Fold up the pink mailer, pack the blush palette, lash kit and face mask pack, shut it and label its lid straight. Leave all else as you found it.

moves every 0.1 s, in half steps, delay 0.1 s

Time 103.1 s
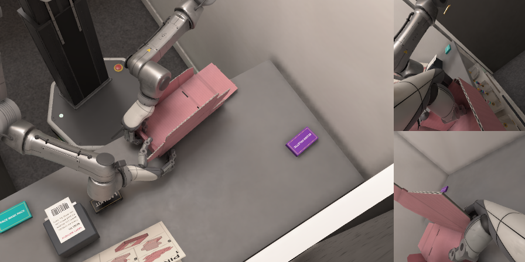C567 R487815368532523592582542461064t512510635i525591635m506591635r489592631e373772372 L469826384517597482576499565016t516466634i523434635m506434635r489434631e514769488

Lt500463483
Lt500463483
Lt500463483m500509496
Lt500463483
R498494504 L500502504495500507500t500463483
R498492504 L502504505489500511500t499463482
L504506506488500512500t499463482
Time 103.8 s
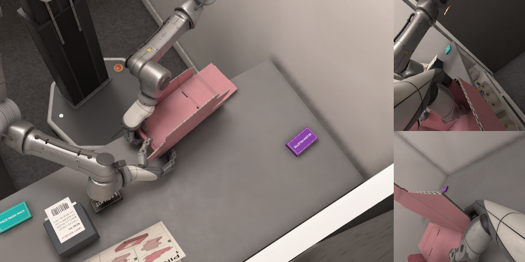C567 R487814368532523592582542461064t512510634i525591635m506591635r489592631e373772372 L468826384515597480576501565016t516466634i523434635m506434635r489434631e514769489

L504504506488500512500t499473490i499513496m500507498r500501500
L502504505t499492498i500504499m500502499r500501500
Lt500501501i500501500m500501500r500501500
Lt500501500i500500499m500500499r500500499
L499500502t500500499m500500499
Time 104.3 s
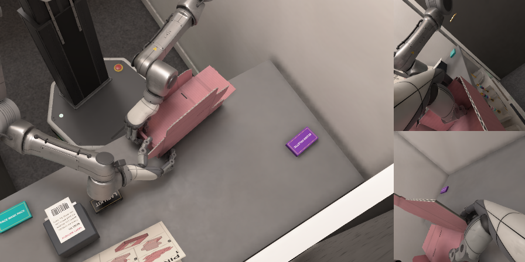C567 R487814368532523592582542461064t512510634i525591635m506591635r489592631e373772372 L469827385507596473576512564019t515468634i524433636m506433635r489433631e515771494

Lt500499499i500500499m500499499r500499500
Lt501490498i501503499m500502499
L499496502t503476493i500511497m500506498r500501500
L499494502t504464486i498518493m500511496r500504499
L499492502t504465484i497520492m500512495r500505499
